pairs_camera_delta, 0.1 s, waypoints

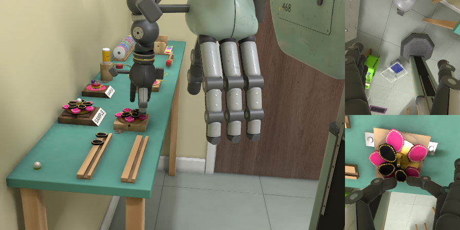R -91 -11 1164, -7 92 38, -13 -39 91, 15, tips 0 -18 129, 23 91 138, 0 14 131, -23 93 137. L 49 -15 496, -4 92 39, -24 -39 89, 126, tips 0 76 145, 23 -74 147, 0 -74 147, -23 -74 147. Base. Camera 488, 4 -92 -39

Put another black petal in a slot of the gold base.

R: position x=+2 y=-6 z=-2 rotation rx=+2.2 ry=+3.5 rz=-2.9 grip=-14 thumb thumb_x=+0 thumb_y=+3 thumb_z=-1 index index_x=+0 index_y=+0 index_z=+0 middle middle_x=+0 middle_y=-4 middle_z=-2 ring ring_x=+0 ring_y=+3 ring_z=-3 | L: position x=+1 y=+0 z=+0 rotation rx=+0.0 ry=+0.0 rz=+0.1 | base forward=+0 left=+0 turn_left=+0.0
